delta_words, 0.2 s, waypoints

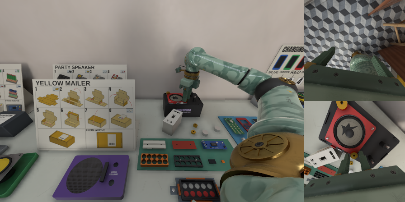R 187 327 513, 0 100 1, 68 -1 73, 28. L -415 627 -129, 0 100 0, 59 0 81, 110. Base. Head -44 34. Camera 1267, 0 56 83, 100 0 0

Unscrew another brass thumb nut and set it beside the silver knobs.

R right 1 near 1 cw 31 L right 0 B500500500
